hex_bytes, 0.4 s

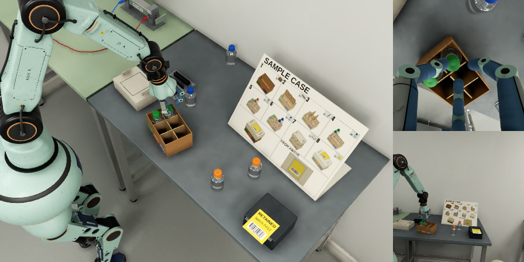R -107 1100 930, 17 98 8, 79 -9 -61, 34, tips 0 -25 147, 21 12 146, -22 12 147. Base. Camera 1217, -1 80 60, 100 1 0

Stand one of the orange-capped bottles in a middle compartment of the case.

7FAB8779E77586F946B3D800800800800800800800800800800800800
